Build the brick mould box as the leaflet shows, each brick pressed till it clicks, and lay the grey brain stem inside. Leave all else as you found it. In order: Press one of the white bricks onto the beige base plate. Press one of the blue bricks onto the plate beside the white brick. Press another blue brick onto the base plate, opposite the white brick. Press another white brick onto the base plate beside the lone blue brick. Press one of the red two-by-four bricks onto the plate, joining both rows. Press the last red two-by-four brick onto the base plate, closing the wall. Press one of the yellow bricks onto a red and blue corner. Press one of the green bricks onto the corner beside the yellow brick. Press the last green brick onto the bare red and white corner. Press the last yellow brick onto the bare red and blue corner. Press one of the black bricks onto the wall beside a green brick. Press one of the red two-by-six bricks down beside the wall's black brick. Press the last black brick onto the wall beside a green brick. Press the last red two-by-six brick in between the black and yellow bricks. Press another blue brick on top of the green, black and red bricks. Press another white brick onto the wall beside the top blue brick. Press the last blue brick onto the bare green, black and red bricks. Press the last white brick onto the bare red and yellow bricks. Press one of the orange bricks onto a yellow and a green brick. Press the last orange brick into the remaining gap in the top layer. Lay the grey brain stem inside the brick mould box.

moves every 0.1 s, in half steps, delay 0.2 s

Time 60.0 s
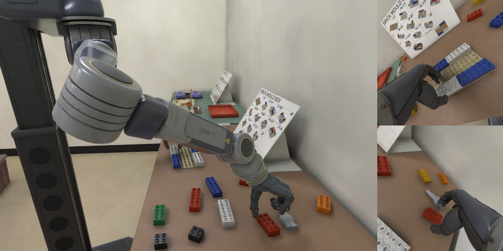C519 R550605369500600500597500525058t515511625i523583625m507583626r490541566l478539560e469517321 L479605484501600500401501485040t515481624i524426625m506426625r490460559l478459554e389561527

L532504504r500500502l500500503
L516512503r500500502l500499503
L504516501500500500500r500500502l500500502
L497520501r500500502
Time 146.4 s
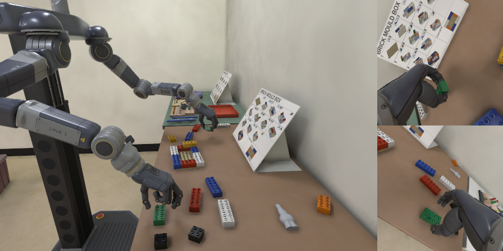C519 R476606380500600500600500508059t515510624i524584626m507583625r490540566l479539559e379525368 L523601529515594532409500541027t515475624i524433625m506433625r490457556l478459551e430553572

L494502496533512484500
L496504496531510484500
L496512498521508487500
L496522500512506493500e498504498
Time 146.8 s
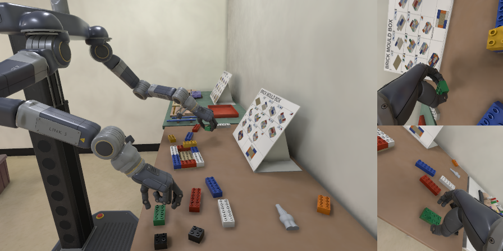C519 R476606380500600500600500508059t515510624i524584626m507583625r490540566l479539559e379525368 L523602529529581552413500549027t515475624i524433625m506433625r490457556l478459551e429554570

L498522502e502500498
L498520502e502502496
L498520502e500502494
L498520502e500502494
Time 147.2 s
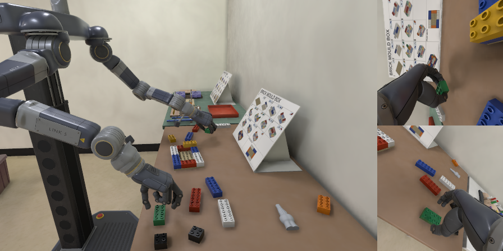C519 R476606380500600500600500508059t515510624i524584626m507583625r490540566l479539559e379525368 L523606529533577555414500551027t515475624i524433625m506433625r490457556l478459551e429555569

L498518502
L496520502500500498500
L498520502
L498518502
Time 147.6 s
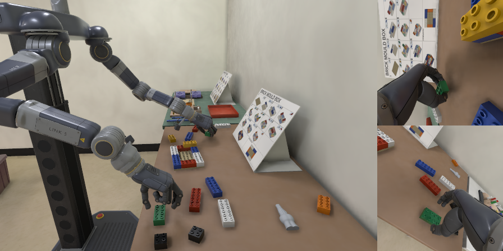C519 R476606380500600500600500508059t515510624i524584626m507583625r490540566l479539559e379525368 L523610529533577555414500551027t515475624i524433625m506433625r490457556l478459551e428556568

L498514502
L498510500
hold
hold
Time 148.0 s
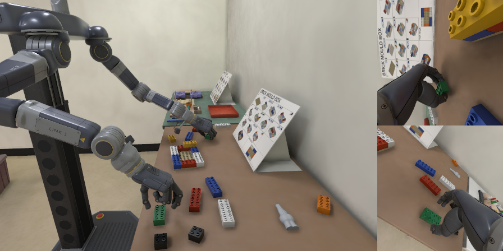C519 R476606380500600500600500508059t515510624i524584626m507583625r490540566l479539559e379525368 L523614529534576555414500551027t515475624i524434625m506433625r490457556l478459551e428557567

hold
L498502502t501493499i500503500m500503499
L498498502t500499500i500499500m500500501
Lt500501500i500498500m500498500
Lt500502500i500497500m500497500
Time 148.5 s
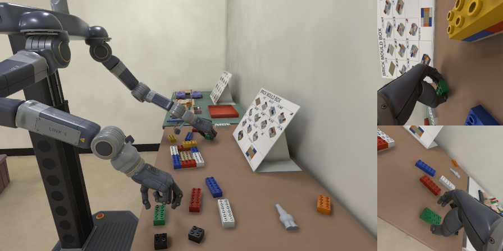C519 R476606380500600500600500508059t515510624i524584626m507583625r490540566l479539559e379525368 L523614529534576555414501551027t515476624i524434625m506433625r490457556l478459551e428557567

Lt500504500i500496500m500496499
Lt500508500i500491501m500491500r500501502l500501501
L498492502t500512500i500483500m500487500r500503503l500502505
L498484502i500482500m500489500r500502506
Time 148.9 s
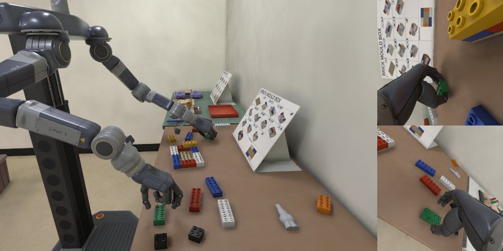C519 R476606380500600500600500508059t515510624i524584626m507583625r490540566l479539559e379525368 L523614529533577555414500551037t515480625i524429625m507428625r490457556l478459551e428557567

L498472502i500491500r500501504
L498462502t500502500i500499500
L498468502i500504500r500500502l501500502
L498478502i500503500
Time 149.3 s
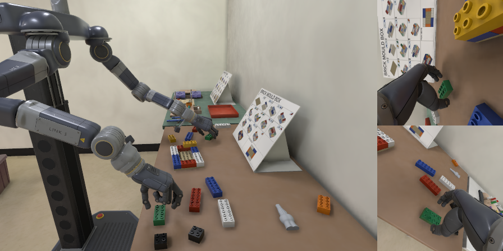C519 R476606380500600500600500508059t515510624i524584626m507583625r490540566l479539559e379525368 L523608529533577555414500551059t515490625i524414625m507417625r490459561l478461556e428556569

Lr500500502
L498496502r500500502l500500502
Lr500500502
Lr500500502l500500502
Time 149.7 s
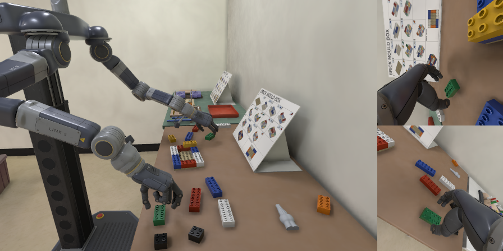C519 R476606380500600500600500508059t515510624i524584626m507583625r490540566l479539559e379525368 L523606529533577555414500551058t515490625i524417625m507417625r490460565l478461559e428556569

Lr500500502
L500498504494500504500
L500498506487500509500
L503496510479500513500e505486518
L505496514471500516500e508482524
